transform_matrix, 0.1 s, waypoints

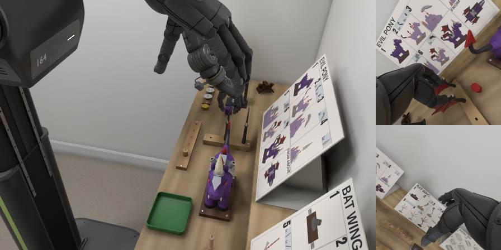R 489 -241 603, 0 0 -100, 100 0 0, 81, tips 13 -10 103, 18 89 104, 3 90 105, -11 90 102, -24 88 86. L 490 311 169, 0 11 -99, -100 0 -1, 26, tips 13 -20 104, 17 -59 106, 3 -58 105, -10 -59 102, -23 -61 92. Base. Camera 555 -587 796, -17 77 -62, 97 23 2
right matrix: 0.000 1.000 -0.001 0.489 1.000 0.000 0.000 -0.241 0.000 -0.001 -1.000 0.603; gripper: 0.081; thumb: 0.013 -0.010 0.103; index: 0.018 0.089 0.104; middle: 0.003 0.090 0.105; ring: -0.011 0.090 0.102; little: -0.024 0.088 0.086
left matrix: 0.001 -1.000 0.005 0.490 -0.994 0.000 0.112 0.311 -0.112 -0.005 -0.994 0.169; gripper: 0.026; thumb: 0.013 -0.020 0.104; index: 0.017 -0.059 0.106; middle: 0.003 -0.058 0.105; ring: -0.010 -0.059 0.102; little: -0.023 -0.061 0.092
base: 0.000 0.000 0.000

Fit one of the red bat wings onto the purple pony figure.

right matrix: 0.000 1.000 -0.001 0.490 1.000 0.000 0.000 -0.241 0.000 -0.001 -1.000 0.603
left matrix: 0.005 -1.000 -0.002 0.488 -0.991 -0.005 0.132 0.331 -0.132 0.001 -0.991 0.137; index: 0.017 -0.059 0.105; middle: 0.003 -0.058 0.104
base: 0.001 -0.001 0.000
